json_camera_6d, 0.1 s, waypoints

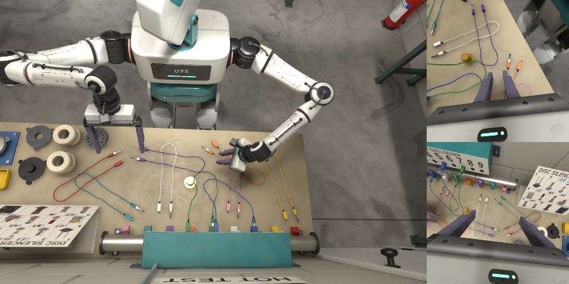R -306 22 849, -6 71 70, -100 1 -10, 128. L 33 74 1154, -54 15 83, 26 -91 33, 29. Base. Camera 1214, 9 -32 -94
{"right": {"position": [-0.306, 0.022, 0.849], "rotation": [0.074, 0.708, -0.703, -0.995, 0.008, -0.097], "gripper": 0.128}, "left": {"position": [0.033, 0.074, 1.154], "rotation": [-0.799, -0.399, -0.450, 0.265, -0.905, 0.332], "gripper": 0.029}, "base": [0.000, 0.000, 0.000]}

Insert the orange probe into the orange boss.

{"right": {"position": [-0.306, 0.022, 0.850], "rotation": [0.073, 0.708, -0.702, -0.995, 0.007, -0.097], "gripper": 0.128}, "left": {"position": [0.033, 0.050, 1.165], "rotation": [-0.732, -0.558, -0.390, 0.457, -0.827, 0.327], "gripper": 0.029}, "base": [0.000, 0.000, -0.001]}
